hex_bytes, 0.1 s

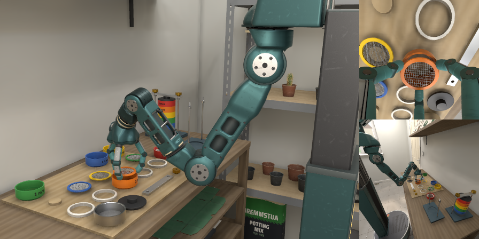R -167 450 1105, 0 100 0, 76 0 -65, 66, tips 0 -40 152, 37 21 152, -36 21 153. Base. Camera 509, 0 25 97, 100 -2 0

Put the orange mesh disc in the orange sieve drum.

80280180B800800800A66800800800800800800800800800800800800
